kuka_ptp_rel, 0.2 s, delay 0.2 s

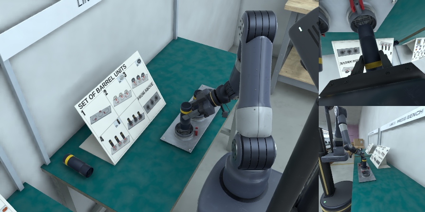R joints 60 41 116 75 58 -154, 378 -189 141, 71 40 -57, -50 87 -1, 44. Torso joints 544. Base. Camera -5 666 1069, 37 -62 -69, -86 -50 -1

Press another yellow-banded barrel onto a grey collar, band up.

PTP_REL {A1 0.01, A2 0.15, A3 -0.02, A4 0.07, A5 -0.03, A6 -0.15}
GRIP(32.4)
